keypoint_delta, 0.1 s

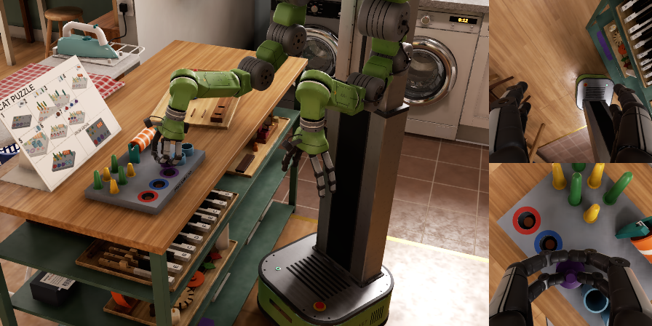R -246 942 1524, -30 94 -16, -47 0 88, 0, tips 18 -9 130, 18 4 130, -18 16 130, -18 -16 130. L 171 840 1286, 0 100 0, -58 0 82, 126, tips 18 74 147, 18 -74 147, -18 -74 147, -18 74 147. Base. Camera 1016, 0 53 85, 100 -1 0

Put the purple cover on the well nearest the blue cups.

R501512499498499499498499499t500502499i500497499m500497499r500503499 L500500500 B500500500
